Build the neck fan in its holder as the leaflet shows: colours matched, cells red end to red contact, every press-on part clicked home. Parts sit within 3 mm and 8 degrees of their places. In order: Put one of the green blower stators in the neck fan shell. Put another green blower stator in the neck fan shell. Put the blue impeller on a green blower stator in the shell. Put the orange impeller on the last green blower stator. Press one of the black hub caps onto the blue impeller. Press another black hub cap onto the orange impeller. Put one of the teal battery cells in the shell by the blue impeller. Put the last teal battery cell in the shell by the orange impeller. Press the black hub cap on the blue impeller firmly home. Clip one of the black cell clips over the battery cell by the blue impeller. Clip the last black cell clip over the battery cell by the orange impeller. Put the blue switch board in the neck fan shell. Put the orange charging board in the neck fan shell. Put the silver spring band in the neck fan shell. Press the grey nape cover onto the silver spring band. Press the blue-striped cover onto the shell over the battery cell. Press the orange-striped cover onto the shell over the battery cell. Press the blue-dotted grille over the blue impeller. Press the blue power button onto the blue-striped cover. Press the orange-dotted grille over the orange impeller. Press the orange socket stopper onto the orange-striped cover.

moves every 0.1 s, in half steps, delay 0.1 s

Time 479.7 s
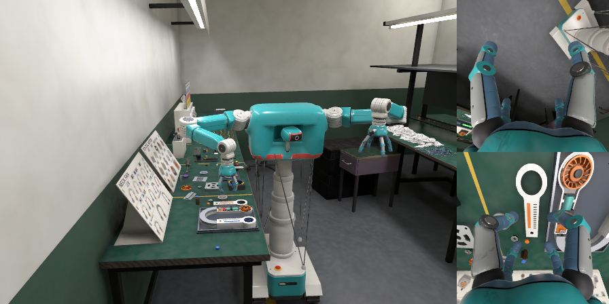C517 R497651601500600500434500425064t500461623i538500623m500539623r462500623e445583652 L675607610501600501400501497126t500573623i573500623m500427623r427500623e721575661

hold
hold
R502512502 B500500500
R504528504
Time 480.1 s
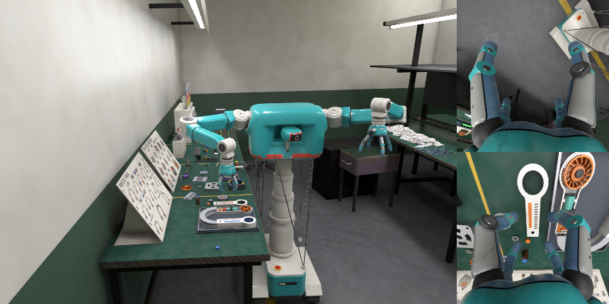C517 R497652601500600500434500425064t500461623i538500623m500539623r462500623e445583652 L675607610501600501400501497126t500573623i573500623m500427623r427500623e721575661

R504536504502500500500
R502534500
R502524500
R500514502
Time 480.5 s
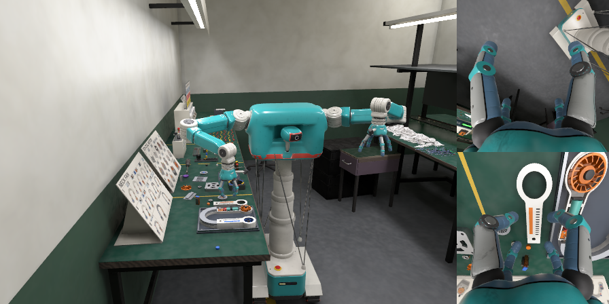C517 R498659602500600501434501425064t500461623i538500623m500539623r462500623e446587651 L675607610501600501400501497126t500573623i573500623m500427623r427500623e721575661

R500506502
hold
hold
R500498502
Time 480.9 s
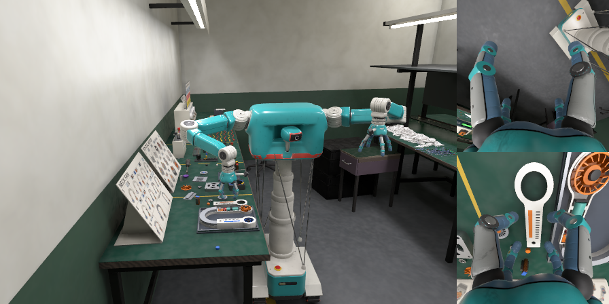C517 R498660602500600501434500425064t500461623i538500623m500539623r462500623e446588651 L675607610501600501400501497126t500573623i573500623m500427623r427500623e721575661

hold
hold
R500506500
R500516500
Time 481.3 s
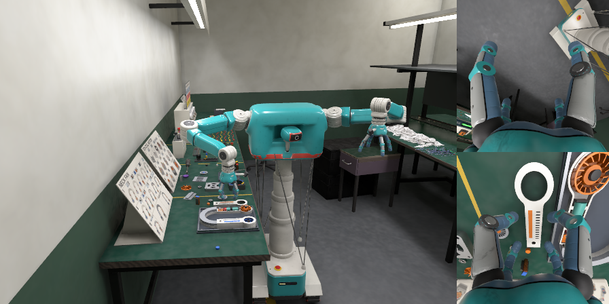C517 R498661602500600500434500425064t500461623i538500623m500539623r462500623e446588650 L675607610501600501400501497126t500573623i573500623m500427623r427500623e721575661

R500526500498500500500
R500532500
R500530500
R500526500
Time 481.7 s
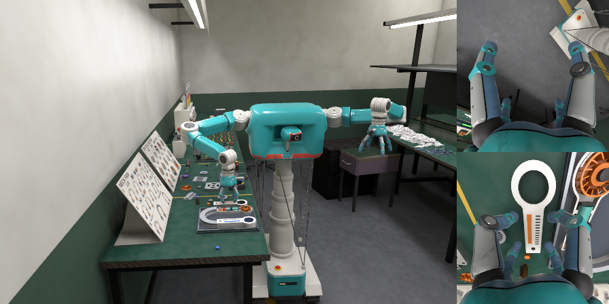C517 R497667602500600500434500425064t500461623i538500623m500539623r462500623e447592650 L675607610501600501400501497126t500573623i573500623m500427623r427500623e721575661

R500520500
R500512500
hold
hold
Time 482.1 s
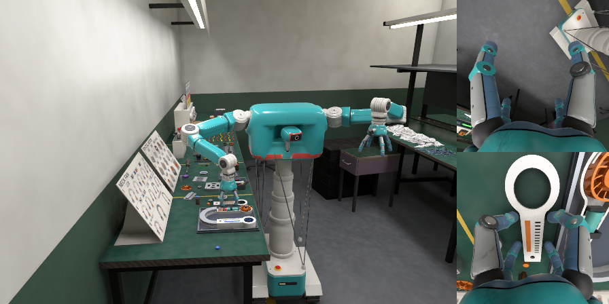C517 R498671601500600500434500425064t500461623i538500623m500539623r462500623e448594650 L675607610501600501400501497126t500573623i573500623m500427623r427500623e721575661

R500498502
hold
hold
hold
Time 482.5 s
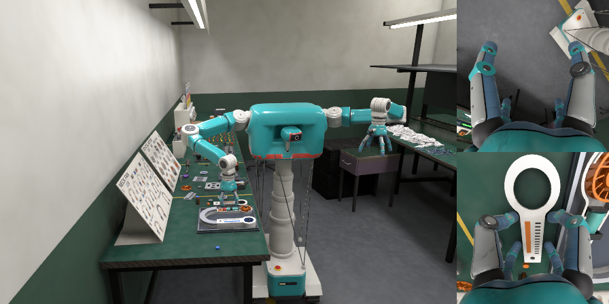C517 R498671601500600500434500425064t500461623i538500623m500539623r462500623e448594650 L675607610501600501400501497126t500573623i573500623m500427623r427500623e721575661

Rt500505500i496500500m500495500r505500500
hold
Rt500505500i496500500m500495500r505500500
Rt500505500i496500500m500495500r505500500
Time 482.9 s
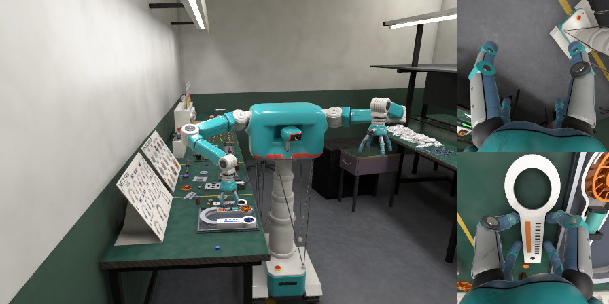C517 R498671601500600500434500425056t500465623i535500623m500535623r465500623e447594650 L675607610501600501400501497126t500573623i573500623m500427623r427500623e721575661

Rt500505500i496500500m500495500r505500500
Rt500505500i496500500m500495500r505500500
Rt500501500i500500501m500499500r501500500
Rt500510496i487500496m500486495r514500495
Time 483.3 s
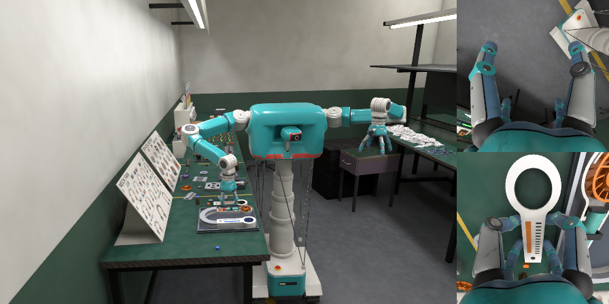C517 R498671601500600500434500425050t500469624i533500623m500532623r469500623e447594650 L675607610501600501400501497126t500573623i573500623m500427623r427500623e721575661

Rt500519492i473500489m500473488r527500488
Rt500525488i465500482m500465482r535500482
Ri467500483r533500483
hold
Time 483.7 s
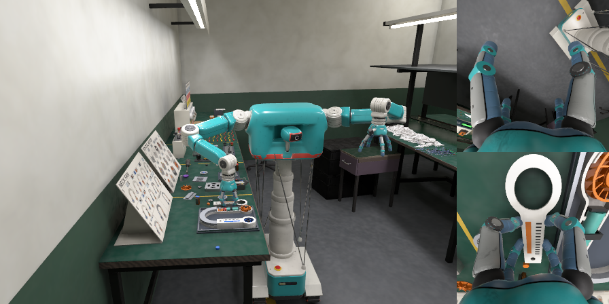C517 R498671601500600500434500425044t500472622i530500622m500530622r471500622e447594650 L675607610501600501400501497126t500573623i573500623m500427623r427500623e721575661

hold
R500490502
R500478502
R500446502
R500416498
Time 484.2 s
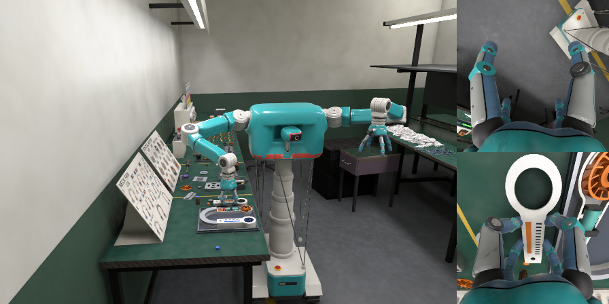C517 R497666601500600500434500425044t500472622i530500622m500530622r471500622e447591650 L675607610501600501400501497126t500573623i573500623m500427623r427500623e721575661

R506410480
R514424459
R521454430
R524486416500502500500
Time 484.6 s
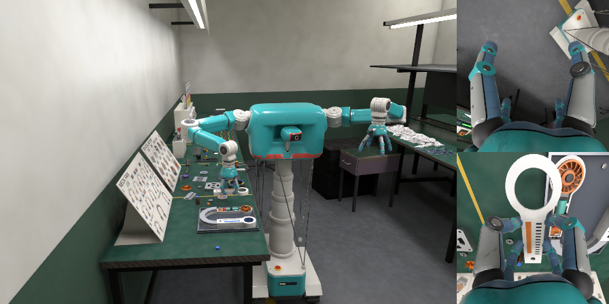C517 R501651590500600500434500425044t500472622i530500622m500529622r471500622e450586645 L675607610501600501400501497126t500573623i573500623m500427623r427500623e721575661

R518518433
R512538461
R504540484
R500530496
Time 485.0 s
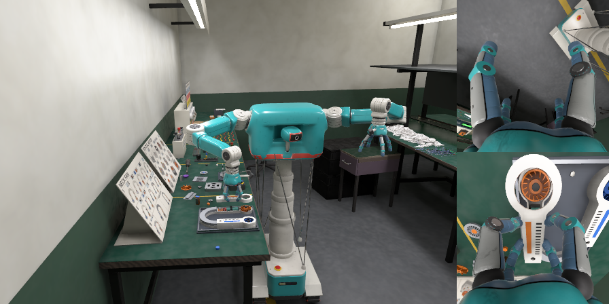C517 R503658582500600500433500426044t500472622i530500622m500529622r471500622e456592638 L675607610501600501400501497126t500573623i573500623m500427623r427500623e721575661

R500518500
R500510502
R500504504
R500500502
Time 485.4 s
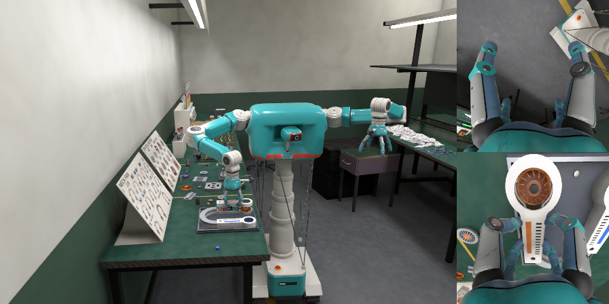C517 R503661582500600500433500426044t500472622i530500622m500529622r471500622e457593638 L675607610501600501400501497126t500573623i573500623m500427623r427500623e721575661

hold
R500498502
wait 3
R500502504490498499500
R501506506480498498500
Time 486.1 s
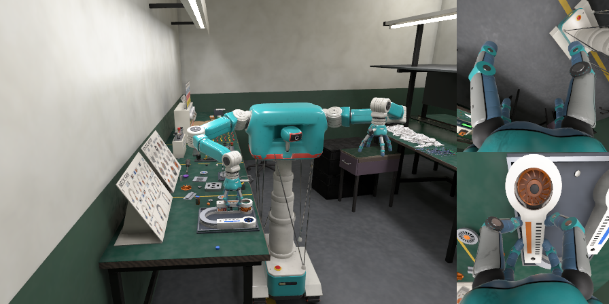C517 R503661582500600497434498425044t500472622i530500622m500529622r471500622e456593639 L675607610501600501400501497126t500573623i573500623m500427623r427500623e721575661

R501508508480498498500
R501508506484500498500
R500506502
R500502498
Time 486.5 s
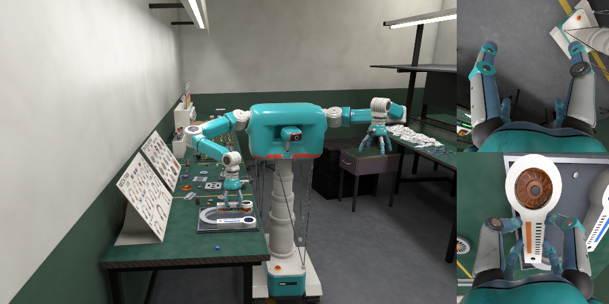C517 R503663583501599486434490426044t500472622i530500622m500529622r471500622e453594642 L675607610501600501400501497126t500573623i573500623m500427623r427500623e721575661

R500498496
R500498496
R500500498506500501500
R500502498512500501500
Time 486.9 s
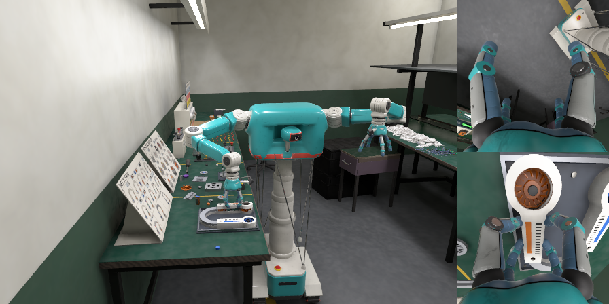C517 R503664582501599489434492426044t500472622i530500622m500529622r471500622e454594642 L675607610501600501400501497126t500573623i573500623m500427623r427500623e721575661

R500504498518500502500
R500506498518500502500
R500506500512500501500
R498506502
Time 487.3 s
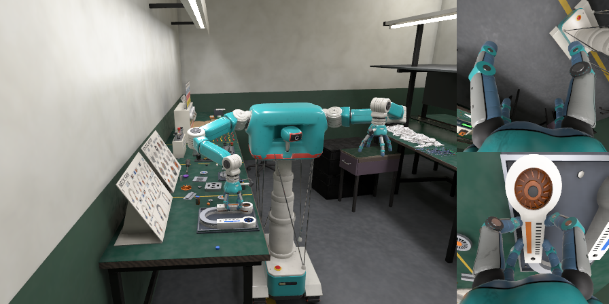C517 R503666582500600499434499425044t500472622i530500622m500529622r471500622e457596638 L675607610501600501400501497126t500573623i573500623m500427623r427500623e721575661

hold
R500500502
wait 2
Rt500512496i482501494m500482494r518501494
Rt500499500i499500500m500499500r501500500
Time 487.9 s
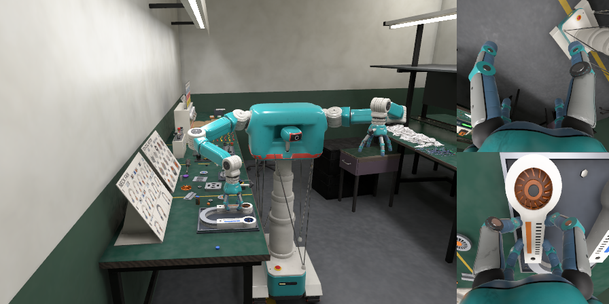C517 R503666582500600499434499425044t500472622i530500622m500530622r471500622e458596638 L675607610501600501400501497126t500573623i573500623m500427623r427500623e721575661

Rt500499500i501500500m500501500r499500500
Rt500498500i502500500m500502500r498500500
Rt500497500i503500500m500503500r497500500
Rt500495500i504500500m500504500r495500500
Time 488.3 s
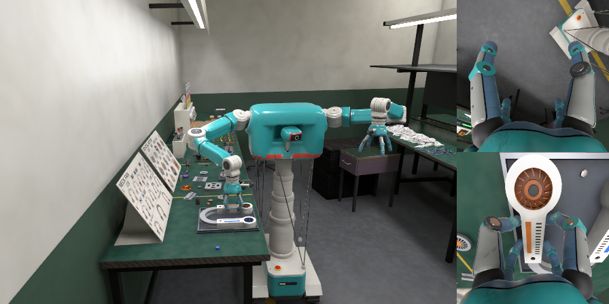C517 R503666582500600499434499425052t500468622i533500623m500533623r468500623e458596638 L675607610501600501400501497126t500573623i573500623m500427623r427500623e721575661

Rt500494500i505500500m500505500r494500500
hold
Ri502500500m500502500r498500500
hold
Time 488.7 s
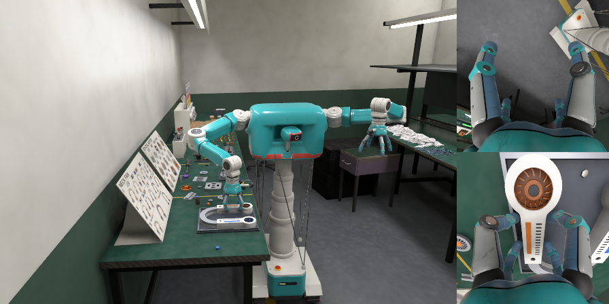C517 R503667582500600499434499425061t500463622i537500623m500537623r463500623e458596638 L675607610501600501400501497126t500573623i573500623m500427623r427500623e721575661

Rt500500501
hold
R500494502
R500492502
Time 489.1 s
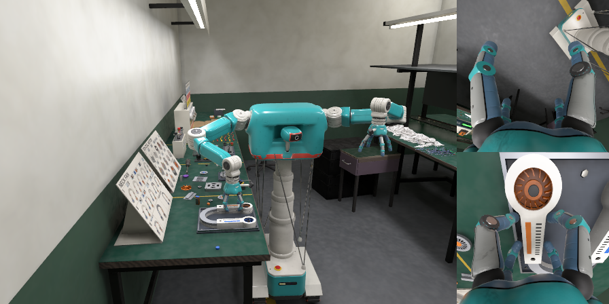C517 R503666582500600499434499425061t500463623i537500623m500537623r463500623e457596638 L675607610501600501400501497126t500573623i573500623m500427623r427500623e721575661

R500484500
R500476500
R498472502500512500500
R498476502502534500500e496484502
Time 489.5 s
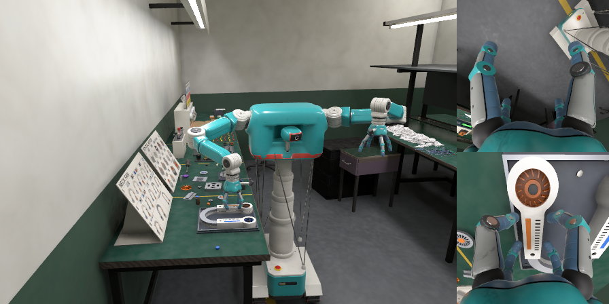C517 R503662582500600499431499427061t500463623i537500623m500537623r463500623e457594638 L675607610501600501400501497126t500573623i573500623m500427623r427500623e721575661

R498480502502552500500
R498480500500558500500
R498480500500556500500
R496480502500556500500
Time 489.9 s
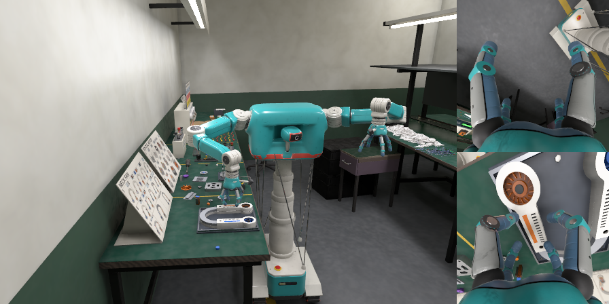C517 R502659582500600500408500460061t500463623i537500623m500537623r463500623e457592638 L675607610501600501400501497126t500573623i573500623m500427623r427500623e721575661

R498484502500550500500
R500486500500540500500
R500490500500528500500
R500492502500516500500
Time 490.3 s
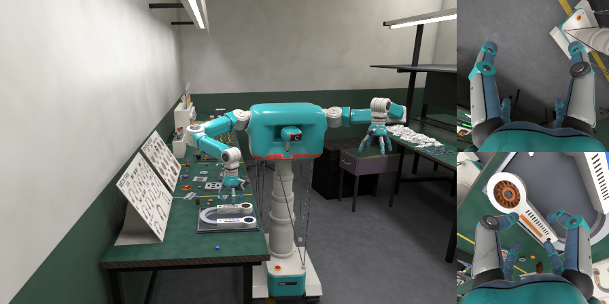C517 R502656582500600500401500490061t500463623i537500623m500537623r463500623e456591638 L675607610501600501400501497126t500573623i573500623m500427623r427500623e721575661

R498494502500508500500
R500496502500504500500
R500498502500502500500
hold
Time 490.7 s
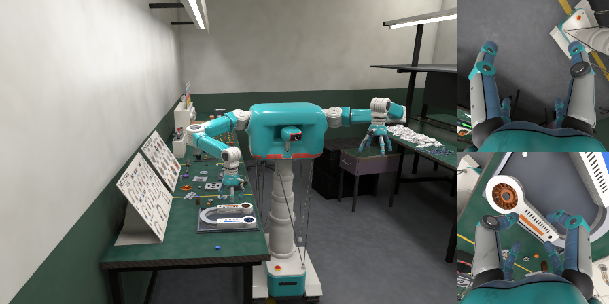C517 R502656582500600500400500494061t500463623i537500623m500537623r463500623e456591638 L675607610501600501400501497126t500573623i573500623m500427623r427500623e721575661

hold
hold
hold
R500502500t500505500i497500501m500497501r503500501
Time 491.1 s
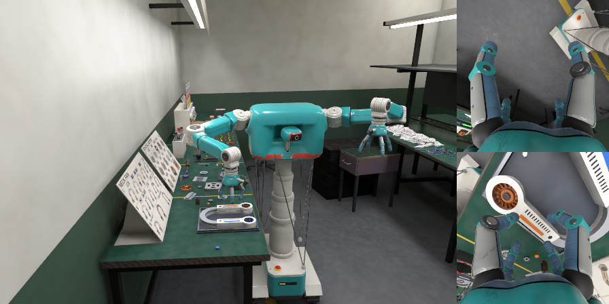C517 R502656582500600500400500494061t500463623i537500623m500537623r463500623e456591638 L675607610501600501400501497126t500573623i573500623m500427623r427500623e721575661

R500508500t500506500i496500501m500496501r504500501
R500512502i496500500m500495500r505500500
R500512502i498500500m500498500r502500500
R502510502t500506498i491500498m500491498r509500498
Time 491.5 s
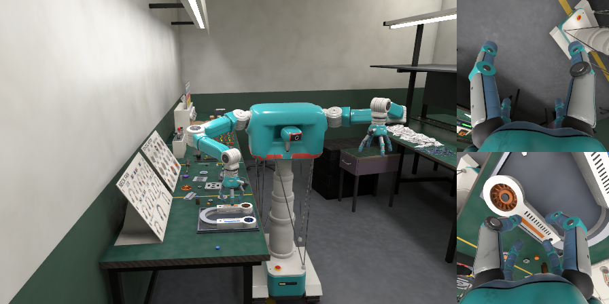C517 R502659582500600500400500494051t500469623i534500623m500533623r467500623e457592638 L675607610501600501400501497126t500573623i573500623m500427623r427500623e721575661

R502510500t500501500i497500500m500498500r502500500
R500512500t500499500
R498512502
R500510502
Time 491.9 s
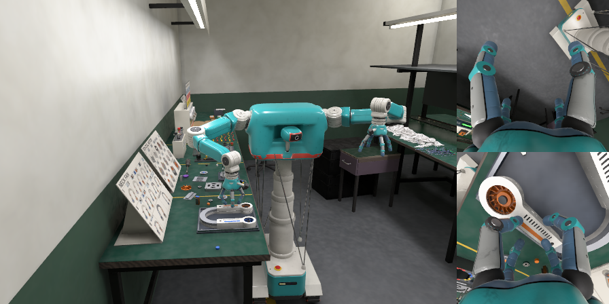C517 R502662582500600500400500494048t500469623i530500623m500530623r470500623e457594638 L675607610501600501400501497126t500573623i573500623m500427623r427500623e721575661

R500506502
R500504502
R500504500
hold
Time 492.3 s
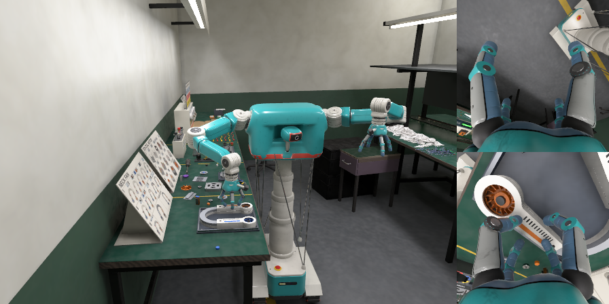C517 R502663582500600500400500494048t500469623i530500623m500531623r469500623e457595638 L675607610501600501400501497126t500573623i573500623m500427623r427500623e721575661

hold
hold
R500508502
R500516502
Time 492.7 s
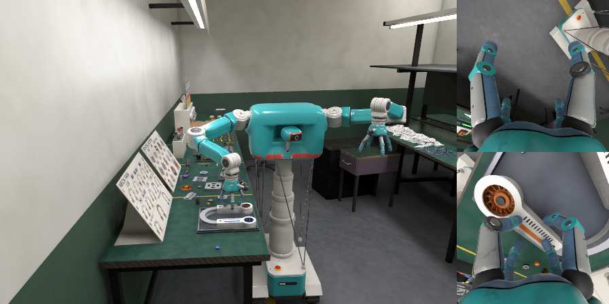C517 R502663582500600500400500494048t500469623i530500623m500531623r469500623e457595638 L675607610501600501400501497126t500573623i573500623m500427623r427500623e721575661

R500522502
R500526502t500500501
R498528502
R498530500
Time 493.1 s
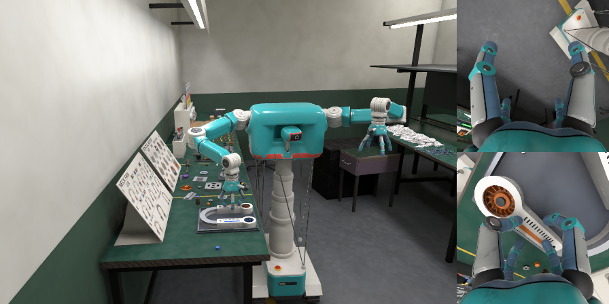C517 R502664582500600499400500494049t500470622i530500623m500532622r469500623e457595638 L675607611501600501400501497126t500573623i573500623m500427623r427500623e721575661

Rm500499502
Rt500499502
hold
Rt500498502
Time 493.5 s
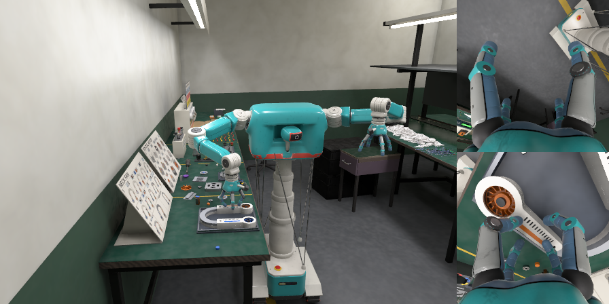C517 R502663582500600499400500494049t500470623i530500623m500532622r469500623e457595638 L675607611501600501400501497126t500573623i573500623m500427623r427500623e721575661

R498522500
R498514502m500498503
R498508502
R498502502t500498501m500498502
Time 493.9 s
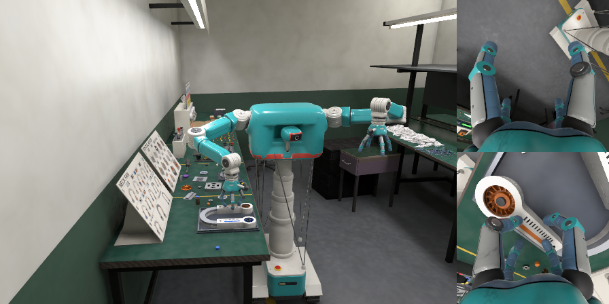C517 R502663582500600500400500494048t500469624i530500623m500530624r469500623e457595638 L675607610501600501400501497126t500573623i573500623m500427623r427500623e721575661

hold
Rt500499500m500500501
hold
Rm500501500
R502502502t500497500i503500500m500504500r497500500
R502496502t500493499i507500500m500509500r494500500
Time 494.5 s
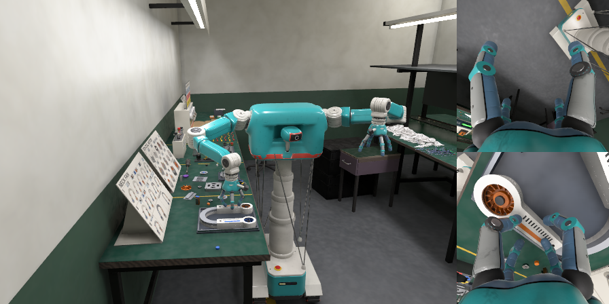C517 R502663582499600500400499494048t500468624i531500623m500530624r469500623e457595638 L675607610501600501400501497126t500573623i573500623m500427623r427500623e721575661

R500482502t500492499i506500500m500511500r494500500
R493446507500502500500t500496499
R482418518500504500500t500501500m500503499
R456436540500508500500t500502500m500499499
